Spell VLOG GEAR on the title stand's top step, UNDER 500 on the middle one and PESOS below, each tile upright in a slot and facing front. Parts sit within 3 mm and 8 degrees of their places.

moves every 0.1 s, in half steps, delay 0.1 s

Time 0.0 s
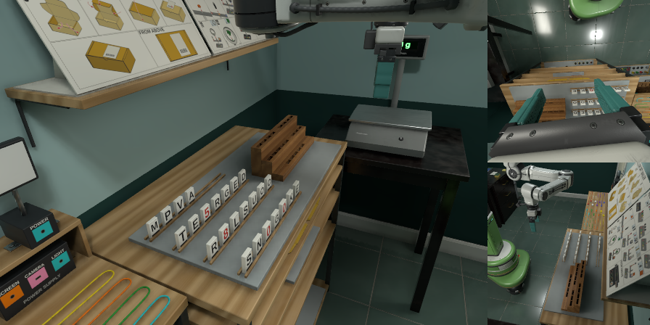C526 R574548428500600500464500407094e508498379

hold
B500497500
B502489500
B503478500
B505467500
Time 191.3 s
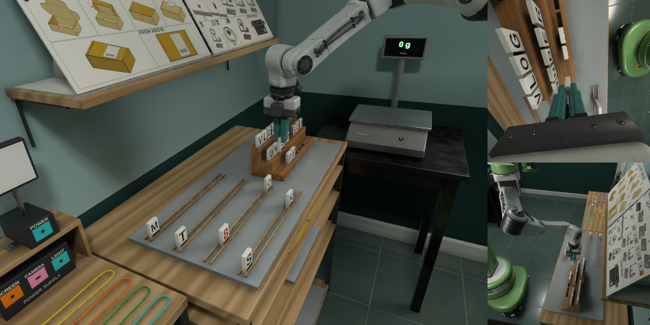C526 R526596477500600500588500453009e601494484

R549510589
R544518579
R538524568e516514499
R529532552e508516499
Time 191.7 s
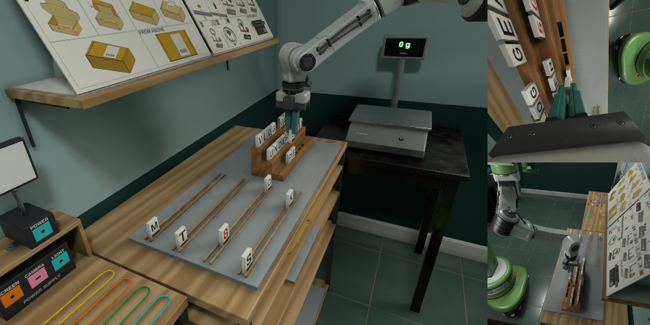C526 R537598496500600500588500453009e609494484

R520538536
R509544516
R503544503
R498534494
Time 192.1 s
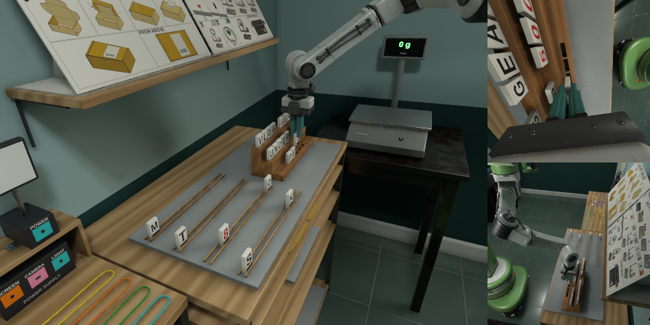C526 R541606504500600500588500453009e610499484

R496520493
R496510495
hold
hold
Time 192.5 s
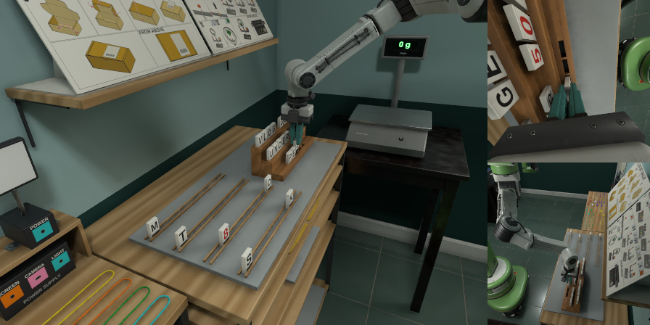C526 R541611503500600500588500453009e609503484

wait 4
R500500500
R500504500
R500510500
R500512500
R500510500
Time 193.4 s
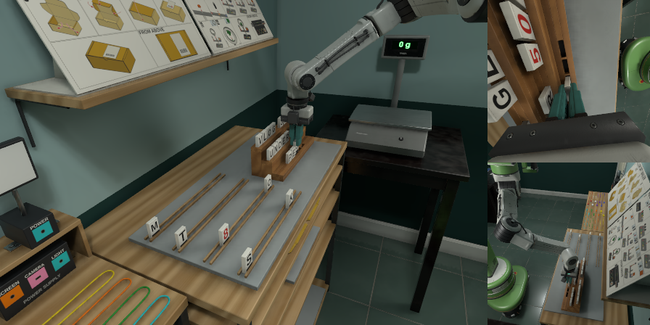C526 R540612503500600500588500453009e609504484

R500510500
R500512500
R499510498
hold
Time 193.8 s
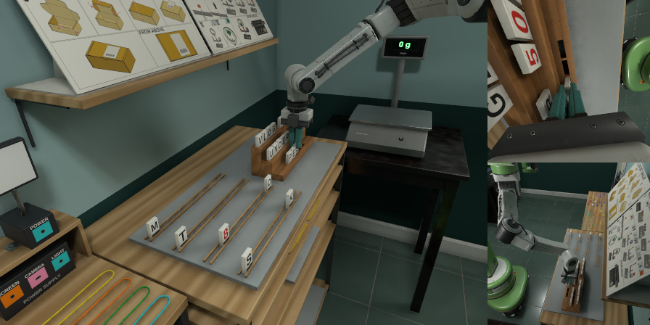C526 R540615503500600500588500453009e608506484

R502502499
hold
hold
R502502499500500500510
